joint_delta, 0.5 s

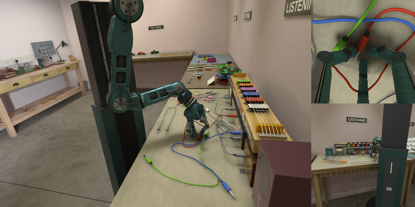R joints -69 -20 116 -28 -62 -133, 212 217 17, 3 7 -100, -87 -48 -6, 27, tips 0 -22 152, 19 11 153, -19 11 152. Torso joints 811. Base. Camera 675 -410 505, -71 59 -38, 67 74 -10

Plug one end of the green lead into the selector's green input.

R456470518472491548502t500500500i503502501m500500500 B500500500
